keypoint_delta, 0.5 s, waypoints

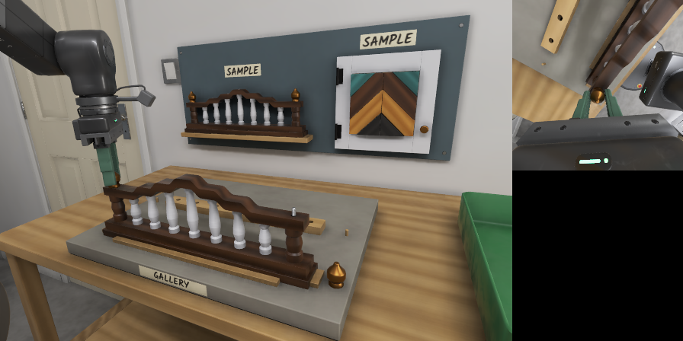R -289 175 573, -1 100 0, 20 0 -98, 27. Camera 327, -1 30 96, 100 5 0

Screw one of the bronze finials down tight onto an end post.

R501500499528500490470500513
